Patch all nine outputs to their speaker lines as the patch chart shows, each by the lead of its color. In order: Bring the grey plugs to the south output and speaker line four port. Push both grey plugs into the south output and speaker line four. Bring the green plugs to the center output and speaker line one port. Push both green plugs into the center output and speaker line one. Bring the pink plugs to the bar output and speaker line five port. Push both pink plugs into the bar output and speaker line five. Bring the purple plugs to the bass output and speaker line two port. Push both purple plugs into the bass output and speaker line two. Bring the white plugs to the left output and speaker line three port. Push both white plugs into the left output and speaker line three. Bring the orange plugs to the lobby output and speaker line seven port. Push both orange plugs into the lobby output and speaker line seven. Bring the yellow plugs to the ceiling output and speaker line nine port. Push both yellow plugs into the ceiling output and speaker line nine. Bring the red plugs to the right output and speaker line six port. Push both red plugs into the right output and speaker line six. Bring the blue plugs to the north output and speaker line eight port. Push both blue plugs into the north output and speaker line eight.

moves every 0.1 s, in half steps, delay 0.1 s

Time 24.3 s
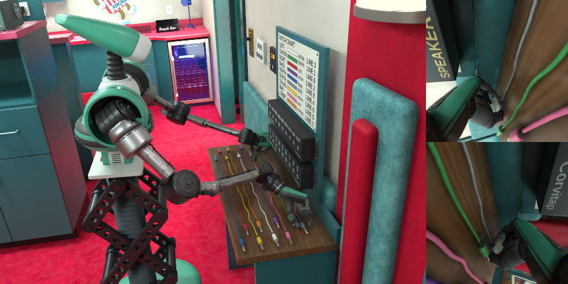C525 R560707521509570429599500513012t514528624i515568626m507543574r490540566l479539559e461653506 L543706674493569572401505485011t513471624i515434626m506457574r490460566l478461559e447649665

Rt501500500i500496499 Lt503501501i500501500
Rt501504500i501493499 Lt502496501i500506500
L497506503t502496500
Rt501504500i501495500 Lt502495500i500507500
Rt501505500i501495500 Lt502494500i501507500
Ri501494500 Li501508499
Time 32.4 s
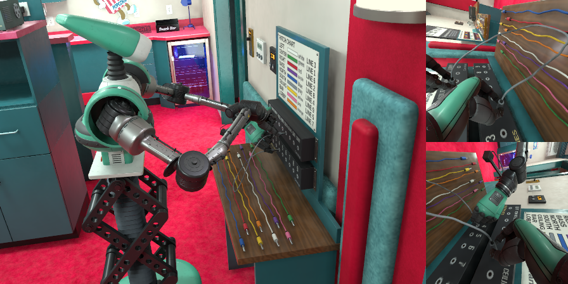C525 R547647586567573510485500599002t516535625i515560627m507545565r490542557l478541552e472632493 L543676609568573508488500599002t514466624i516441626m507455564r490458558l478459552e447631683

L500500500
hold
hold
hold
hold
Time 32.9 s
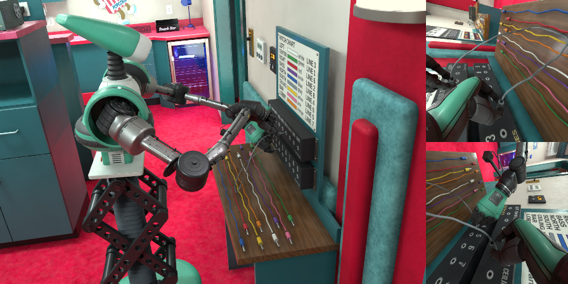C525 R547647586568573510485500599002t516535625i515560627m507545565r490542557l478541552e472632493 L544676609568573508488500599002t514466624i516441626m507455564r490458558l478459552e447631683

hold
Lt500492498i501509497
hold
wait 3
R508500501t500512496i502487496l500500501 L507498502t501487496i502512496
R517500501t501515495i503485495r499501500 L514498501t501484495i502514495r500499499
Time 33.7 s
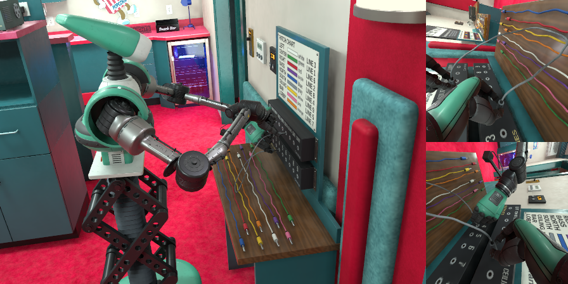C525 R547647586568573510485500599002t516535625i515559627m507545565r490542557l478541552e473632493 L544676610568573508488500599003t514466625i516442626m507455564r490458558l478459552e447631683

R520500501m499500499r499501499l500500499 L518498500m500500499l500500499
R523500502t500517494i503482493 L520500501t502483494i503516494
R520502501t501520492i503479491 L518500503t501481493i503518493r500500499
R514502501t501523491i503477490m500500499 L517500504t501478492i504521492m500500499
Rt501526489i504475489l500501500 Lt501476490i504524490
